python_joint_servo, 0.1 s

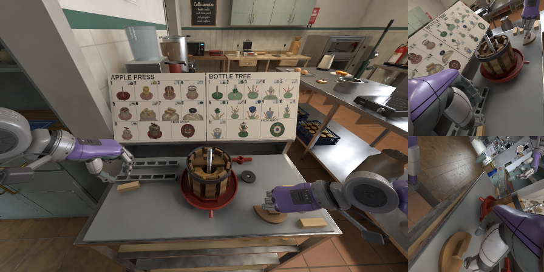R joints 85 104 -101 136 95 -26 -69, 290 -282 74, 36 -7 -93, 20 98 0, 30, tips 15 15 124, 15 78 125, 6 43 74, -10 41 66. L joints 119 70 -102 123 95 -50 -3, 416 167 198, 0 0 -100, -57 82 0, 22, tips 15 -28 125, 24 -65 125, 7 -66 125, -10 -40 66. Torso joints 492. Base. Head -12 38. Camera 136 -18 517, 77 -16 -61, -21 -98 0
right.servo_j([1.490, 1.819, -1.758, 2.376, 1.667, -0.448, -1.213])
right.gripper.move(0.030)
right.move_thumb(0.015, 0.015, 0.124)
right.move_index(0.015, 0.078, 0.125)
right.move_middle(0.006, 0.043, 0.074)
right.move_ring(-0.010, 0.041, 0.066)
left.servo_j([2.082, 1.216, -1.772, 2.152, 1.657, -0.877, -0.045])
left.gripper.move(0.022)
left.move_thumb(0.015, -0.028, 0.125)
left.move_index(0.024, -0.065, 0.125)
left.move_middle(0.007, -0.066, 0.125)
left.move_ring(-0.010, -0.040, 0.066)
torso.move(0.492)
base.move(0.000, 0.000, 0.000)
head.move(-0.210, 0.662)

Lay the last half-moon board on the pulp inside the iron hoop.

right.servo_j([1.465, 1.849, -1.815, 2.386, 1.630, -0.355, -1.274])
right.move_index(0.015, 0.079, 0.125)
right.move_ring(-0.010, 0.041, 0.065)
left.servo_j([2.083, 1.215, -1.771, 2.152, 1.656, -0.878, -0.045])
left.move_thumb(0.015, -0.028, 0.124)
left.move_ring(-0.010, -0.040, 0.065)
head.move(-0.208, 0.663)
